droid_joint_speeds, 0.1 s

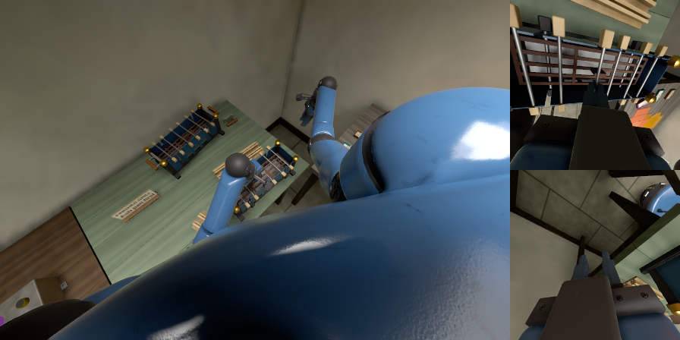R joints 38 39 58 12 -99 78, 551 -533 93, 8 19 -98, -91 41 0, 27. L joints -51 9 115 7 -105 72, 338 -151 153, 10 -32 -94, 28 -90 34, 4. Torso joints 705. Base. Camera 86 -26 810, 39 -18 -90, -42 -91 0

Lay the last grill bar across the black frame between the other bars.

[0.00, 0.00, -0.01, 0.00, 0.00, 0.00, 0.71, 0.02, -0.02, -0.07, 0.00, 0.09, -0.03, 1.00, 0.000, 0.000, 0.000, 0.00]
